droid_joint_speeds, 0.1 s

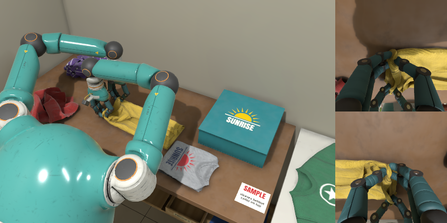R joints 138 22 -82 91 102 -85 8, 408 136 36, 6 -2 -100, -1 100 -2, 1, tips 0 -16 144, 12 3 146, -12 2 146. L joints 134 64 -93 101 -71 82 -28, 518 136 35, -5 -1 -100, 0 -100 1, 0, tips 0 14 144, 12 -5 146, -12 -1 145. Torso joints 305. Base. Camera -275 -545 897, 64 35 -68, 48 -88 0

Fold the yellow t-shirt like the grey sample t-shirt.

[0.05, 0.15, 0.09, 0.09, 0.08, -0.10, -0.03, 1.00, 0.000, 0.000, 0.000, 0.000, 0.000, 0.000, 0.000, 0.000, 0.000, 0.09, -0.16, 0.04, -0.17, 0.09, 0.18, 0.01, 1.00, 0.000, 0.000, 0.000, 0.000, 0.000, 0.000, 0.000, 0.000, 0.000, 0.000, 0.000, 0.000, 0.00]
